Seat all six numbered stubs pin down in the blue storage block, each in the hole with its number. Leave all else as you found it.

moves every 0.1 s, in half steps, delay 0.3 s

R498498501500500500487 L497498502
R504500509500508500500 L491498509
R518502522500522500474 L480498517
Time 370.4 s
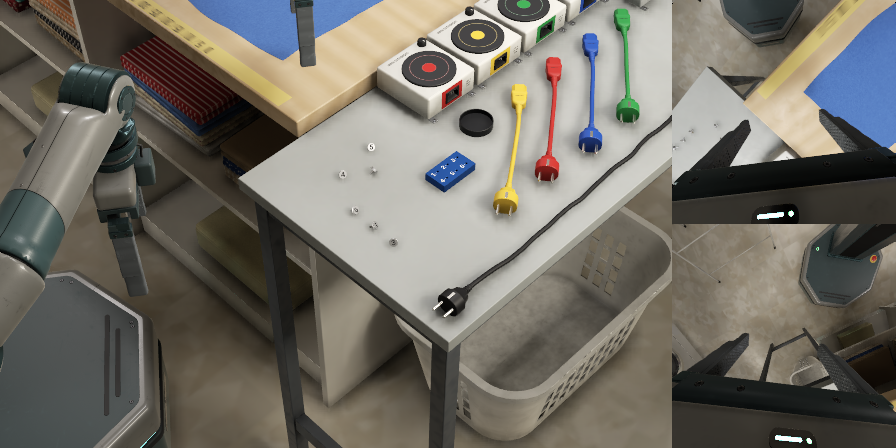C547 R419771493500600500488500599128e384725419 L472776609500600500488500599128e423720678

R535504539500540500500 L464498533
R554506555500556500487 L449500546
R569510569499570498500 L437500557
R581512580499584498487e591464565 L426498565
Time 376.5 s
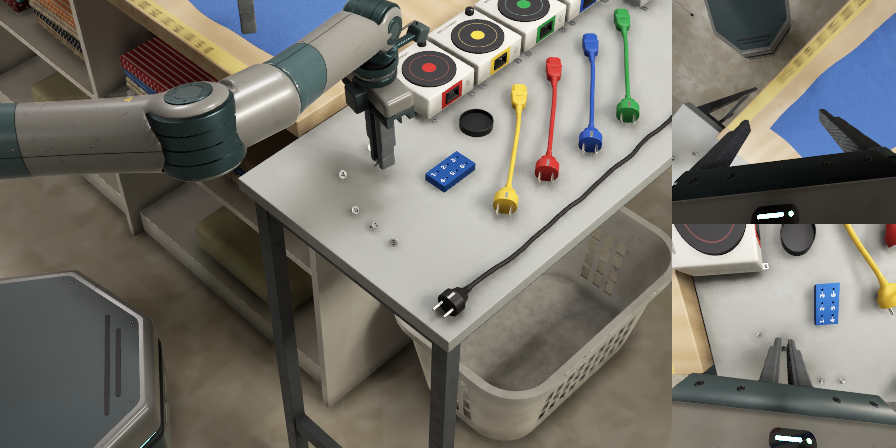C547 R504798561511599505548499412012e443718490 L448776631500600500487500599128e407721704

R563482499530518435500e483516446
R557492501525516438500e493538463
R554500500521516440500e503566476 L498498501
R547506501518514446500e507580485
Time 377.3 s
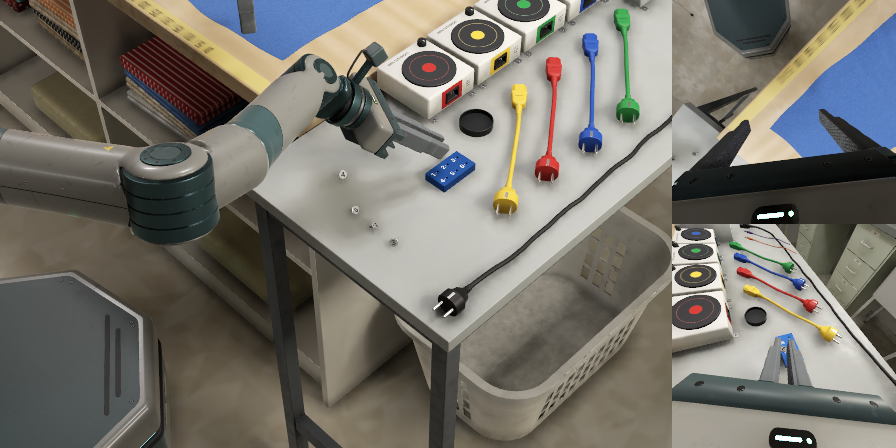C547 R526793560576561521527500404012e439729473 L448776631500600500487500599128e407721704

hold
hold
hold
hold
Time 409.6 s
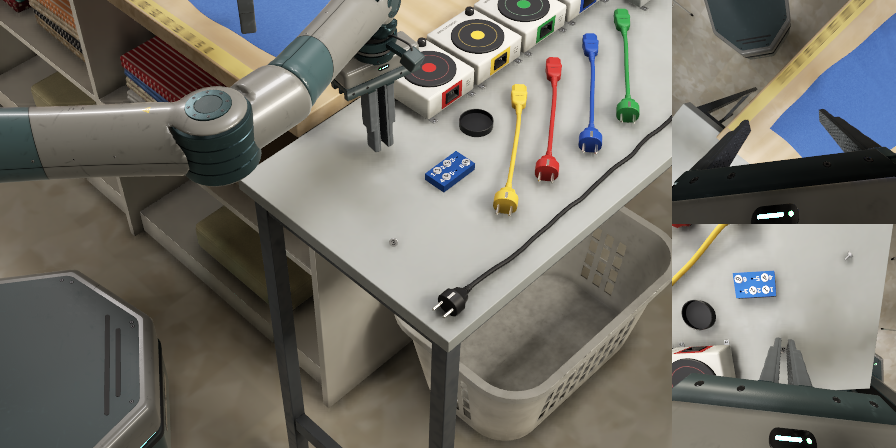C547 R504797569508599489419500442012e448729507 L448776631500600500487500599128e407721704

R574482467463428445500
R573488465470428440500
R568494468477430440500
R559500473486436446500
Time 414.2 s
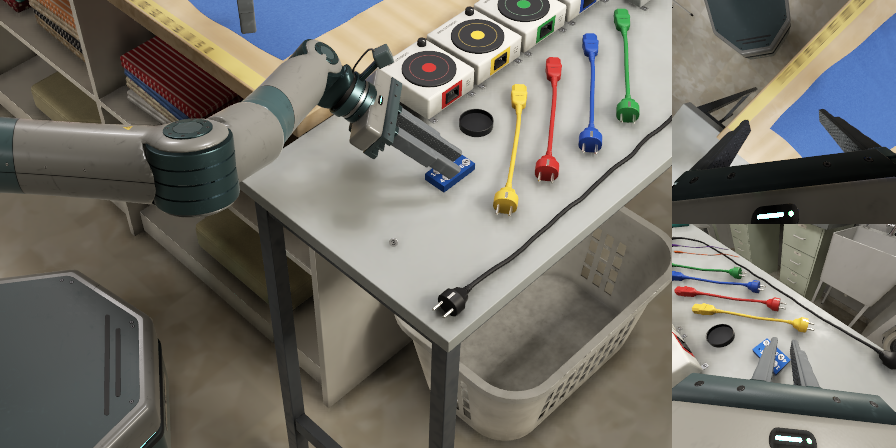C547 R528793549572567482474501403025e444724488 L448776631500600500487500599128e407721704

R443502430535588542500
R444506432538588537500e498512487
R444510432544586530500e493518459
R446510435547584525500
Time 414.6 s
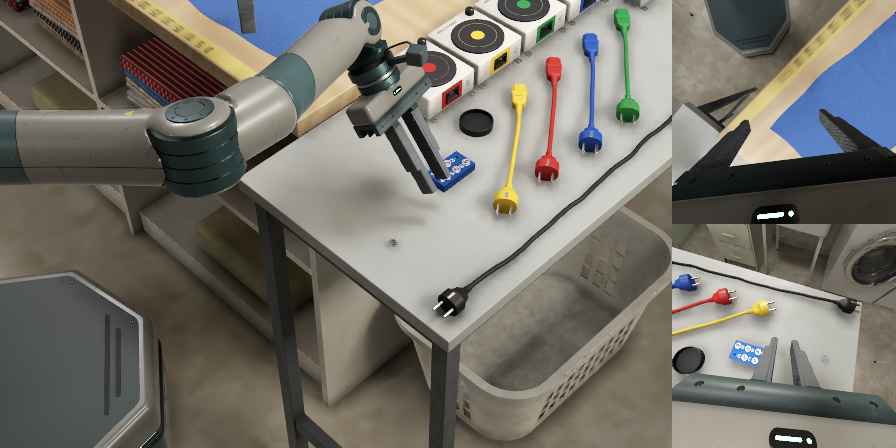C547 R519793537534588467428502430025e445724492 L448776631500600500488500599128e407721704

R450514440544578517500
R456518448540568511500
R465520461532554507500
R473520473524540503500
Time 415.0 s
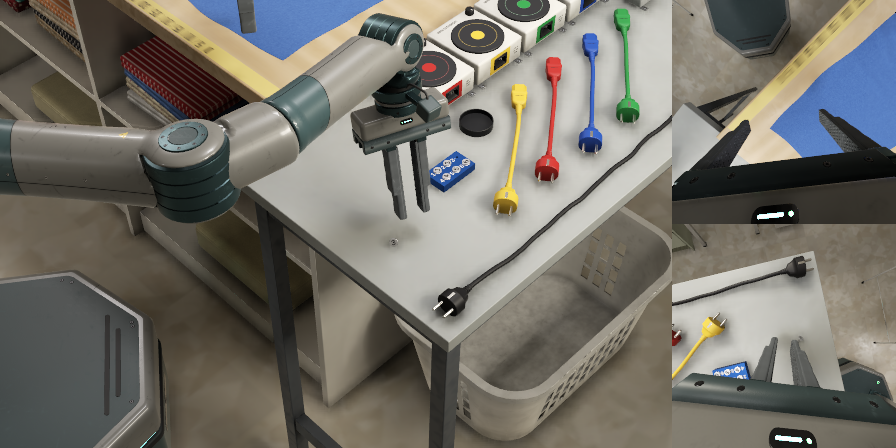C547 R510795526505598483403501477025e442727480 L448776631500600500487500599128e407721704

R484514484514522502500
hold
R496500501503502500500
hold
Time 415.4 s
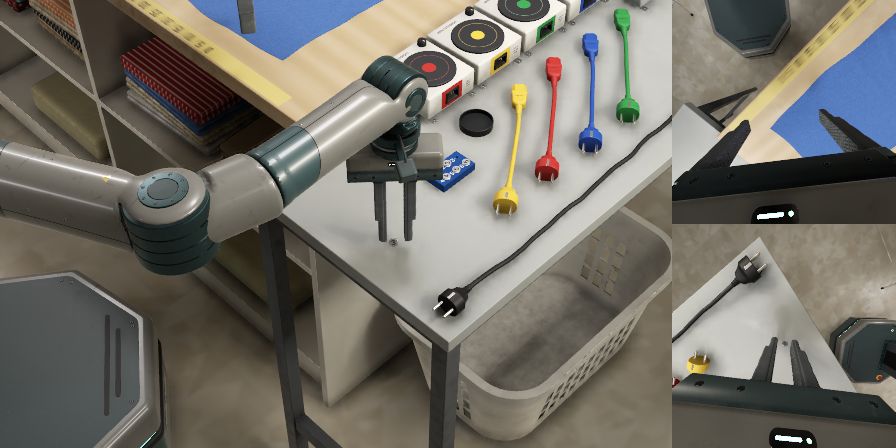C547 R505799520500600499400500504025e437732468 L448776631500600500487500599128e407721704

hold
hold
hold
hold
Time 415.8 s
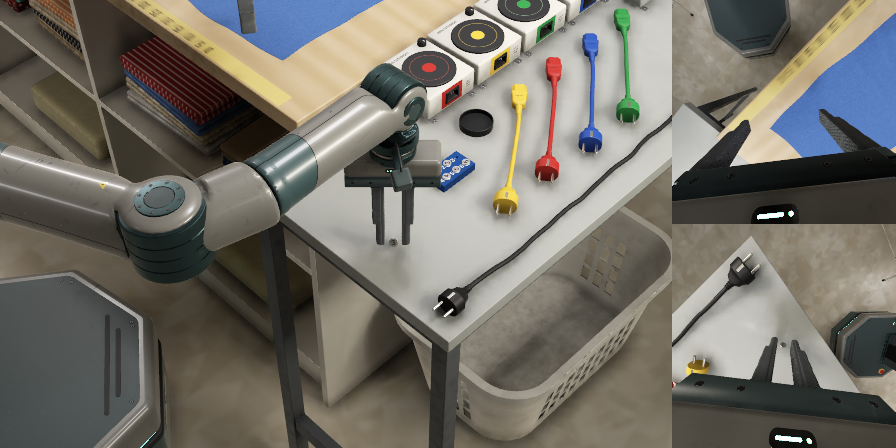C547 R504799520500600500400500505025e436732467 L448776631500600500487500599128e407721704

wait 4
R498506501
R498516501500498500500
R498522501
R498520501
R497514500
R497510500
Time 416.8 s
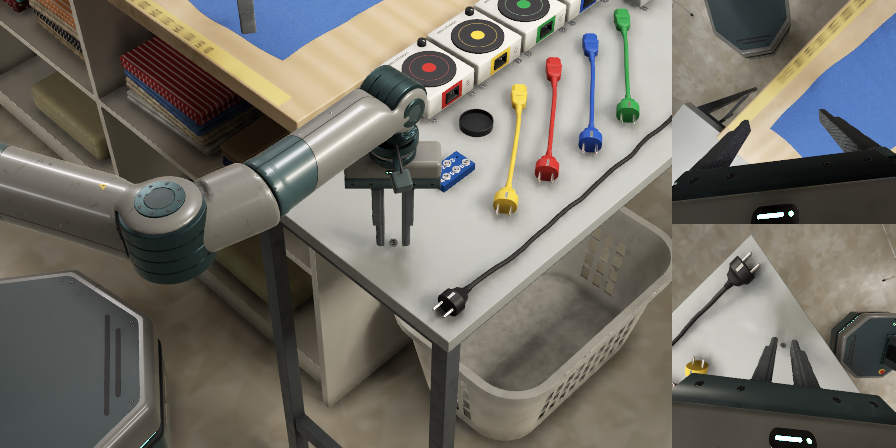C547 R504801520500600500400500504025e437733468 L448776631500600500487500599128e407721704

hold
hold
hold
R498498501500500500476
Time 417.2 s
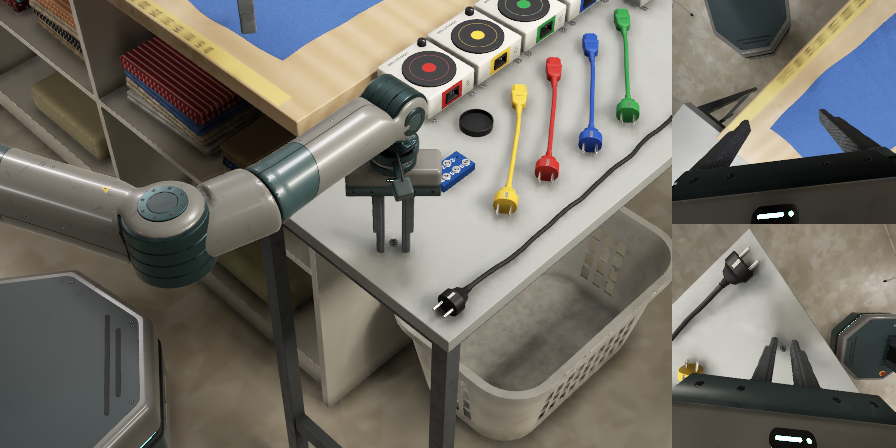C547 R504804520500600500400500504025e437735467 L448776631500600500487500599128e407721704

hold
hold
hold
hold
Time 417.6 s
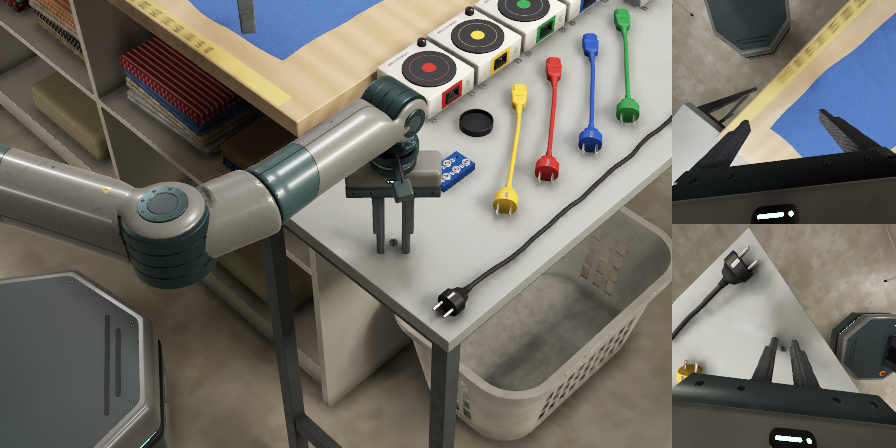C547 R505804520500600500400500504011e437735468 L448776631500600500487500599128e407721704

hold
R502482506494492499500
R507468513490484500500
R516458526482470498500
R525458539473456497500
R534464552464440491500
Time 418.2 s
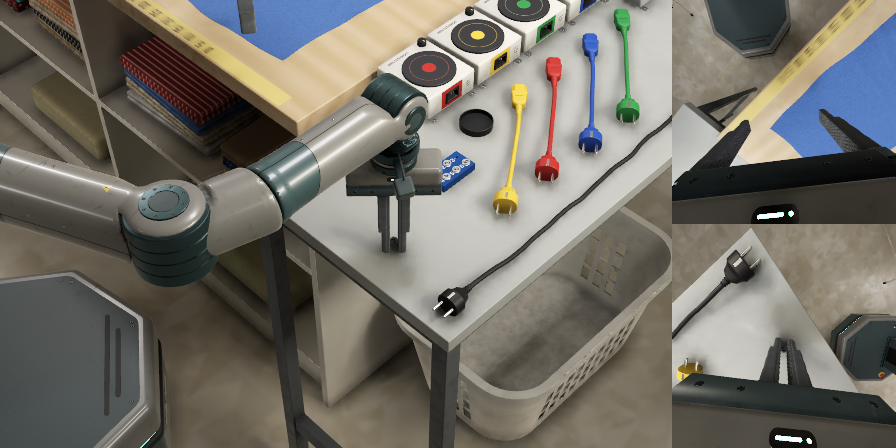C547 R505802521500600498400500500012e438733470 L448776631500600500487500599128e407721704

R539468561461430486500
R542474566459424480500
R543478567461422476500
R544482569463422472500
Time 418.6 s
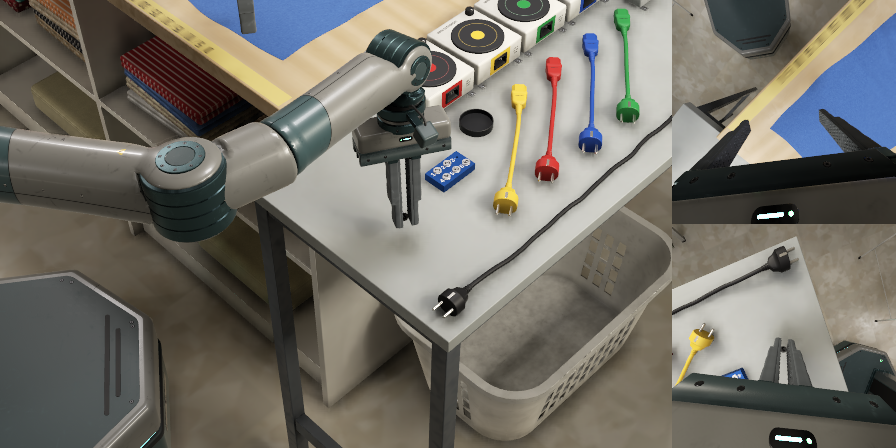C547 R511796529507598480406500467012e443728484 L448776631500600500487500599128e407721704

R543486570467422467500
R543492570472420464500e502486516
R541494571477420460500e497494492
R538496571481420457500e495504476
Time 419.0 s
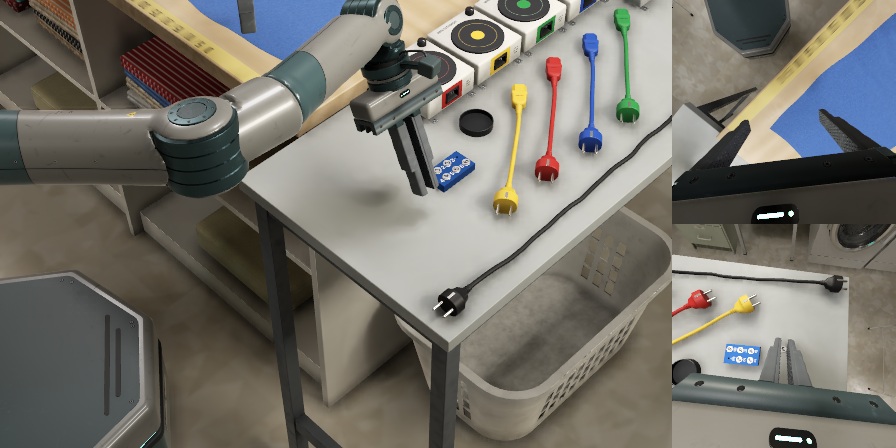C547 R520792541536588467432500426012e445724494 L448776631500600500487500599128e407721704

R537500569486420456500e494518460
R534504564493426459500e493526456
R529506558498434462500
R523510545501448470500
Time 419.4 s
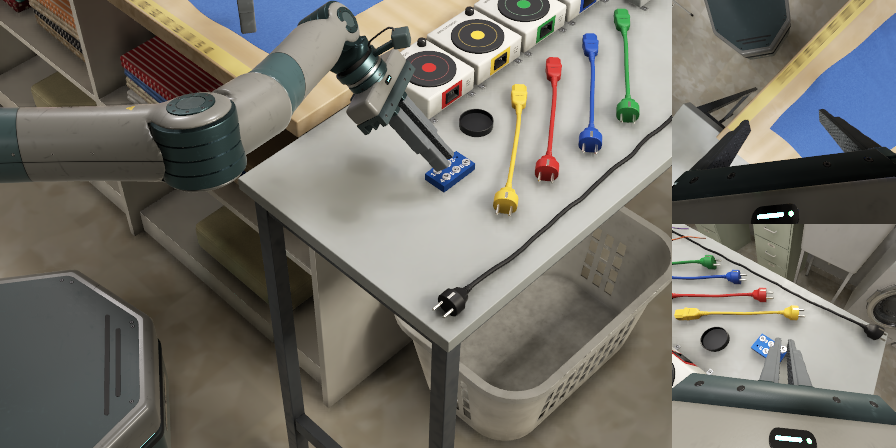C547 R527792554569570483476500403012e444723491 L448776631500600500488500599128e407721704

R515514531502462479500
R507510517503478488500
hold
R500498500
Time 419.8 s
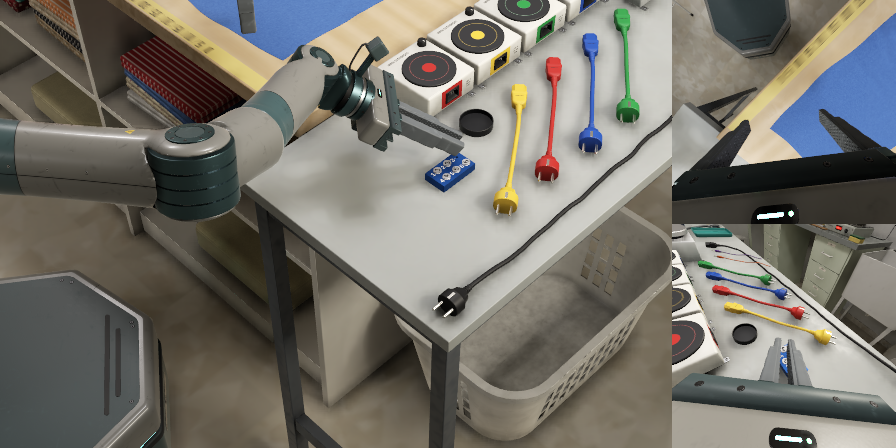C547 R532794563583555508510499401012e443729484 L448776631500600500487500599128e407722704

hold
hold
hold
hold
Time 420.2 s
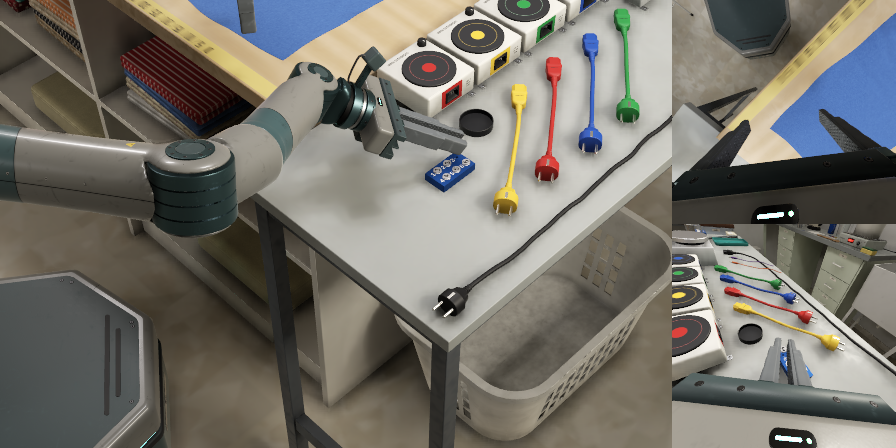C547 R533795564584553513515500401012e443731482 L448776631500600500487500599128e407721704

R498498497
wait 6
R500504500
R500508500
R499512498
R499510498
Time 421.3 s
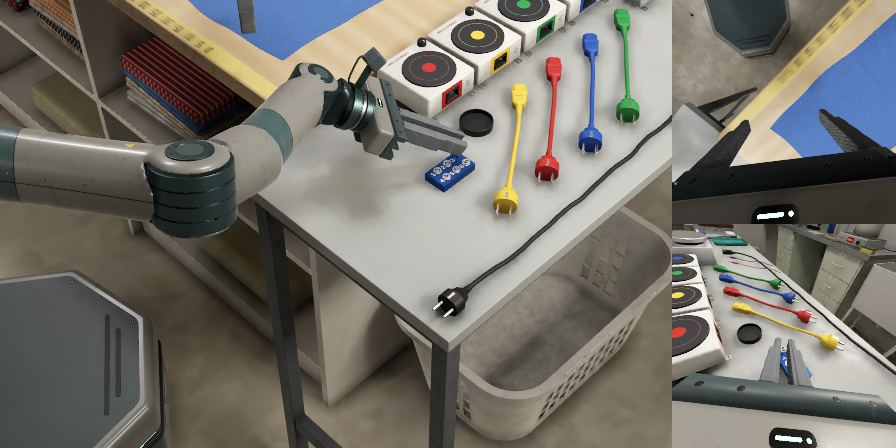C547 R533795564584553512515500401012e443731482 L448776631500600500487500599128e407721704

R499508498
R499504498
R497504500
R497504500
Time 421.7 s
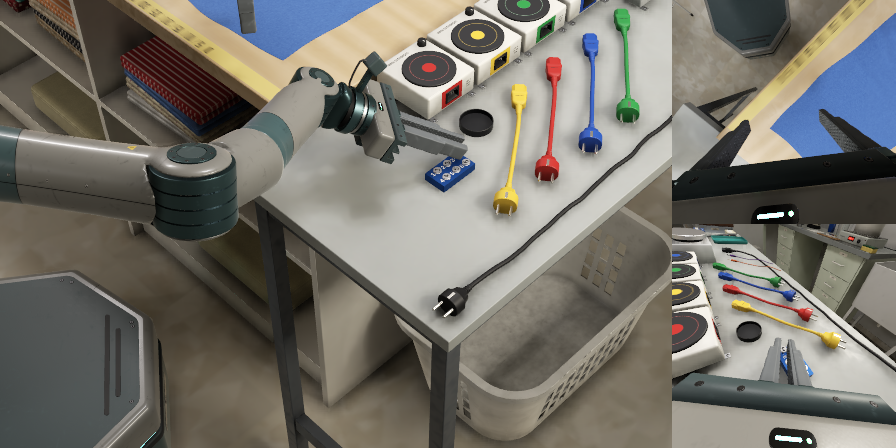C547 R533797564584553512515500401012e443733482 L448776631500600500487500599128e407721704

hold
hold
hold
hold
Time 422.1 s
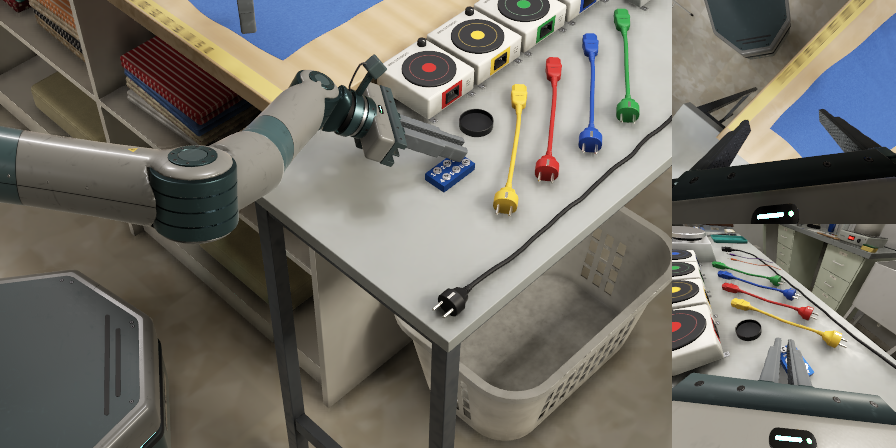C547 R533798564584553512515500401012e443733482 L448776631500600500487500599128e407721704

R497498500500500500510
R497498500500500500507
hold
hold
hold
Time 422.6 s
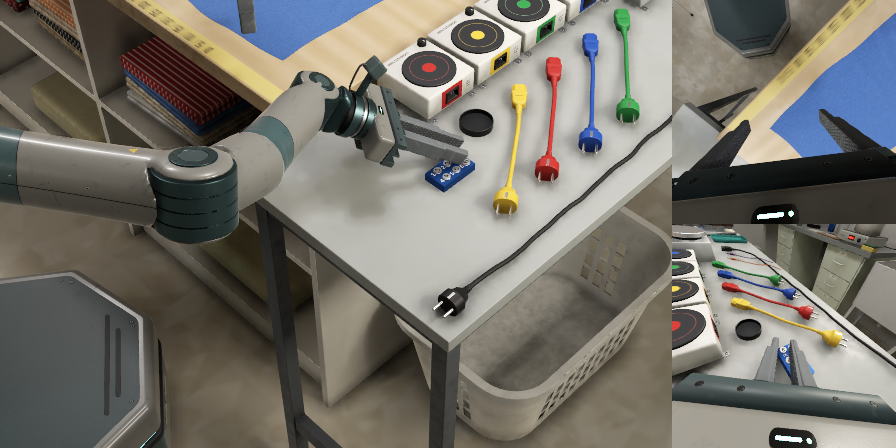C547 R533798564584553512515500401019e443733482 L448776631500600500487500599128e407721704

hold
R497486500
R492470499500500500540e500480503
R483452497500500500540e495468493
R475438496499500498540e492458489
R462428495500500500540e488454484
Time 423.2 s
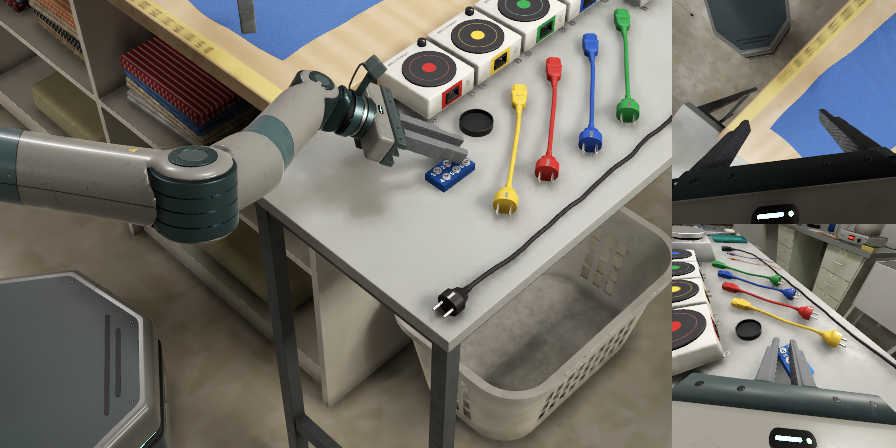C547 R533797564584553512514500401030e443732482 L448776631500600500487500599128e407721704

R455422493500500500540e485452479
R454424494500500500531e484454477
R455434493e486460483
R462448495
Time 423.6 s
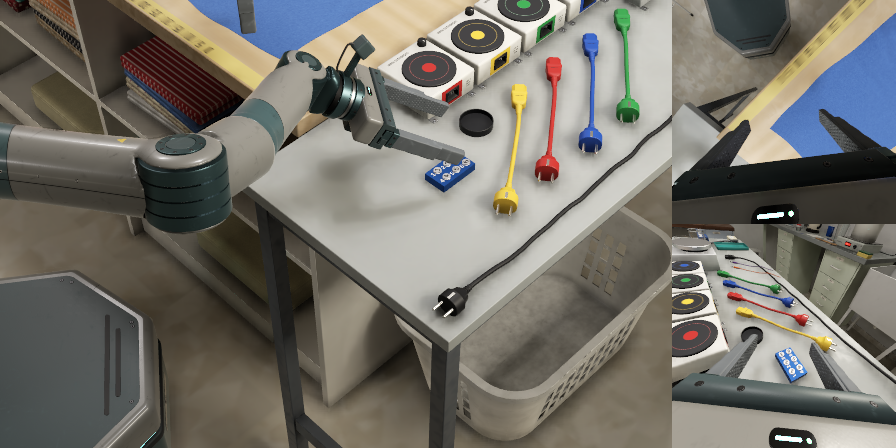C547 R527785563584553512515500401110e440724479 L448776631500600500487500599128e407721704

R472460495
R482476496
hold
hold
